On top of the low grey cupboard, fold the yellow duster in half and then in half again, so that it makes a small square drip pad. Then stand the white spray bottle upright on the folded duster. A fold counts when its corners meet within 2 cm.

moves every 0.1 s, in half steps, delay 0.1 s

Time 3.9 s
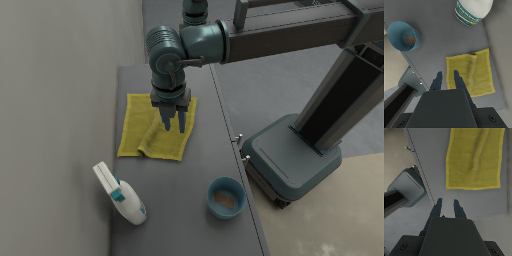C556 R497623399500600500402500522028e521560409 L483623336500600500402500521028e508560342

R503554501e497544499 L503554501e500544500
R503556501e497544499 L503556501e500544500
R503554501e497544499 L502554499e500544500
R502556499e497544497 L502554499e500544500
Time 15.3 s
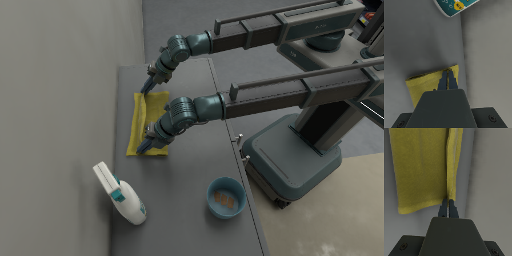C556 R447660407439579498421439498004e509610416 L451661342440580498420440497003e514610348

hold
R489496500 L491496499
R478496500500500500514 L480496499500500500515
R483498500 L482496498
hold
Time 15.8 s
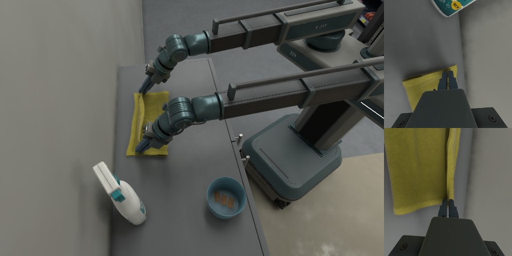C556 R443661406439580498420439498004e505610415 L448661342440580499420440497003e511610348

hold
hold
hold
hold
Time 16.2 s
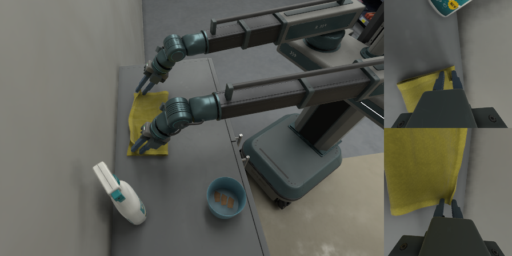C556 R443661407440580498420440498018e505610415 L448661342440580498420440497018e511610347

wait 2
R502492499 L503492501
R502480499e497484497 L503480501e496484501
R502464499e497468497 L502464499e498468501
R502448499e501458497 L502448499e500458500
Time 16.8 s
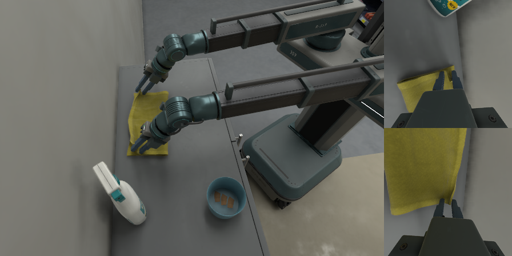C556 R443658406440580498420440498018e505607415 L448659342440580498420440497018e511607348

R502438499e506454498 L502438499e504454500
R503438501e504454499 L503438501e504454500
R503442501e502456499 L502442499e501456502
R502446499500500496500e497456499 L502444499e498456501
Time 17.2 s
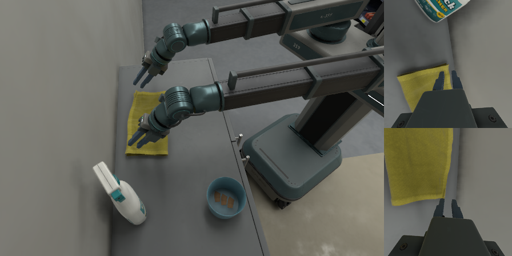C556 R443648406438578498422438498018e506597415 L448648342438579498421438497018e512597348

R502450499e495456498 L502450499e496456500
R502460499e490458497 L503460501e492458501
R501476502e493476498 L503476501e492476501
hold
